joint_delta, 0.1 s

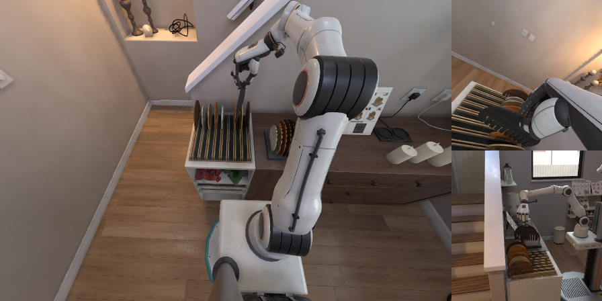R joints 5 26 73 14 91 -115, 678 97 373, 2 5 -100, 27 96 5, 0, tips 21 55 176, 34 76 178, 8 78 178, -15 61 79, -31 60 72. Torso joints 578. Base. Camera 12 158 811, 54 2 -84, 3 -100 0

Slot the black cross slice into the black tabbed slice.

R535445577525433555499t501513495i499494498m500494497r500501500l501500500 B500500500
